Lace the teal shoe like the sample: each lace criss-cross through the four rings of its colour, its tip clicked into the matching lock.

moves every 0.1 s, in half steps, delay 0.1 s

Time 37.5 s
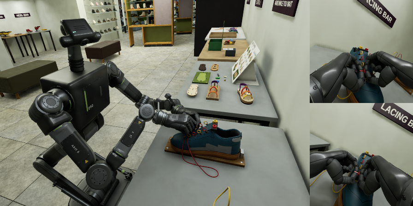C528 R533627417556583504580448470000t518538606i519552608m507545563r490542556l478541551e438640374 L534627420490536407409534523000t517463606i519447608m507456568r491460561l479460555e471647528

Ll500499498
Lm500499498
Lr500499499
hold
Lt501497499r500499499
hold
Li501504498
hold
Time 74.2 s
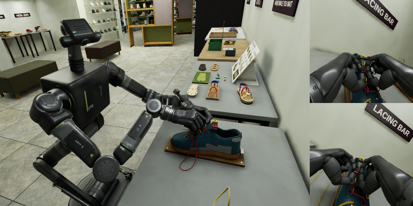C528 R543620412560580492573441466000t518539606i522552608m507545562r490542556l478542551e446631373 L544621416489535407409534524005t518467606i518439608m506457574r490459567l479461560e483637527

hold
R498498501500498500500
Re502496495
Rt501505497i499494497r500501500
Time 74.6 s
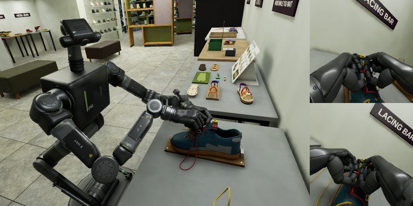C528 R543620412560580492575441470000t518539606i521552608m507545562r490542556l478542551e446630371 L543620416489535407409534524005t518467606i518439608m506457574r490459567l479461560e483637527

hold
Rt501506497i499494496
Ri500493496
L497498499t500499500i500502500
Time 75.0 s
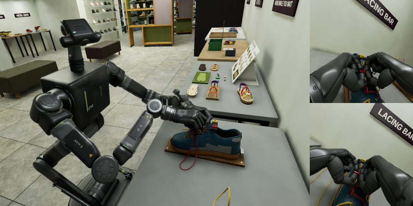C528 R543620412560580492575441470000t517539606i519552609m507545562r490543556l478542551e446630371 L543620416489535407409534524005t518467606i518439608m506457574r490459567l479461560e483637527

Lt500495500i500505500
hold
Lt500500501i501505500
L497498499t500503500i501505500
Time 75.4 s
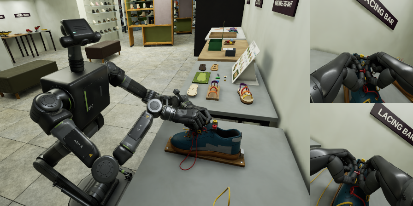C528 R543620412560580492575441470000t517539606i519552609m507545562r490543556l478542551e446630371 L543620416489535407409534524000t518464606i519444608m506457574r490459567l479461560e483637527

Li501505500
Lt500501499i500501499
Lt500497499i500502498m500500499r500500498l500500499
Lt501494498i501504497m500500497r500500497l500500497
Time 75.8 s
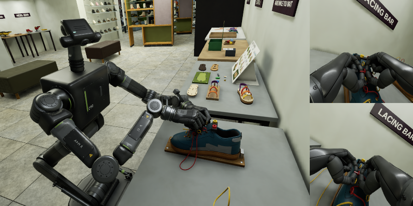C528 R543620412560580492575441470000t517539606i519552609m507545562r490543556l478542551e446630371 L543620416489535407409534524000t517466606i519445608m506457574r490459566l479461560e483637527

Lt501495498i501505497r500500497l501500497
Lt501496498i501506497m500500497r500500497l501499497
Lm500500497r500500497l501499497
Lt500497499m500500497r500500497
Lm500500497r500500497l500500498
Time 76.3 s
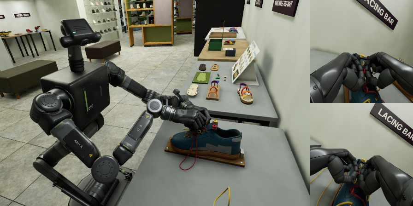C528 R543620412560580492575441470000t517539606i519552609m507545562r490543556l478542551e446630371 L543620416489535407409534524000t518462605i519447607m506457569r490460561l479460555e483637527

Lm500500497r500500497l500500498
Lm500500497l500500498
Lm500500497r500499497l500499498
hold
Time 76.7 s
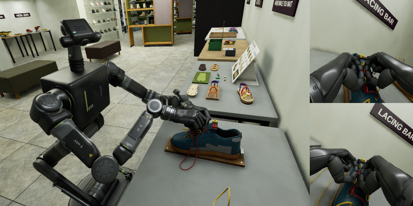C528 R543620412560580492575441470000t517539606i519552609m507545562r490543556l478542551e446630371 L543620416489535407409534524000t518462605i519447607m506457565r490459558l479460552e483637527

Lm500499498
Lr500499499l500499499
Lt500496498i501507496m500499499
Lt500495498r499499499
Lt500494498i501508496r499499499
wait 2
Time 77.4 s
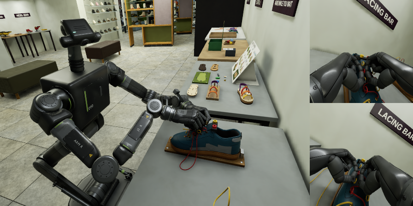C528 R543620412560580492575441470000t517539606i519552609m507545562r490543556l478542551e446630371 L543620416489535407409534524000t518462605i519447608m506455563r490458556l478458551e483637527

Li502508495
hold
Rt501507496
Rt501505497i501496496m500500502r500500501l500499501
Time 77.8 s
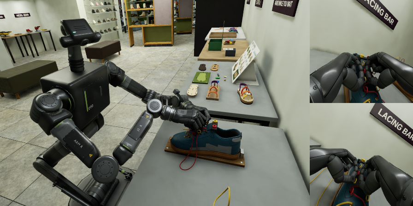C528 R543620412560580492575441470000t517538607i519552609m507545562r490543556l478542551e446630371 L544621416489535407409534524000t518461605i521447608m506455563r490458556l478458551e483637527

Rt501500499i500503498m500497504r500500504l500500503
Rt500495500i499508500m500499509r500499506l501497506
Rt500494500i499509500m499499509r500498508l501498507
Rt500494501
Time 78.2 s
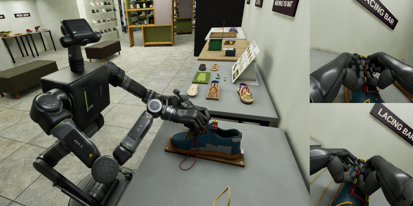C528 R543620412560580492575441470001t517535606i518558608m507543570r490541562l478539556e446630371 L543620416489535407409534524000t517461605i521447608m506455563r490458556l478458551e483637527

Rr500498503l501499502
Rt500499500m500500502r500500502l500500501
R496496500t500501500r500500501
R491486500l500500501 L500498509
R482474501 L505498522
